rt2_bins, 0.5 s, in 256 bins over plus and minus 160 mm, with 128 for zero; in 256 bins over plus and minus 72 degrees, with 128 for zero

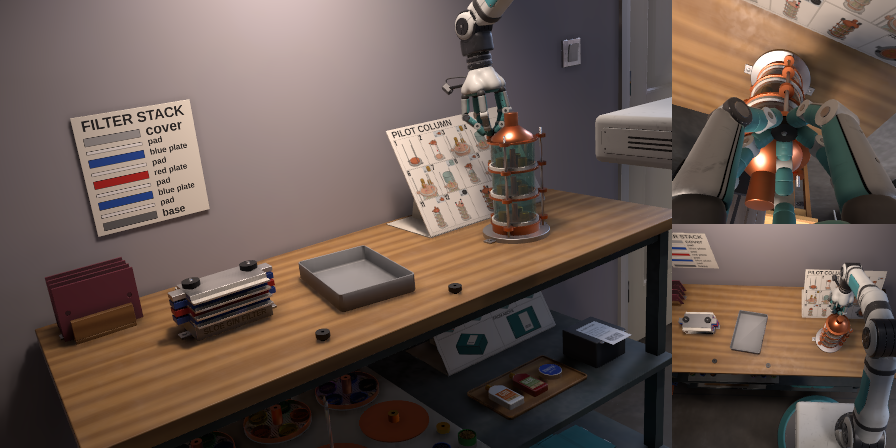R 617 19 253, -14 0 -99, -55 -83 8, 20, tips 0 -16 144, 16 -4 144, 11 15 146, -11 16 146, -18 -5 146. Base. Camera -537 1117 515, 84 -46 -28, -51 -85 -12

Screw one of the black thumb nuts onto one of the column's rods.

0 128 128 128 118 124 62 246 128 129 127 126 128 127 126 126 126 129 126 125 129 128 126 128 128 128
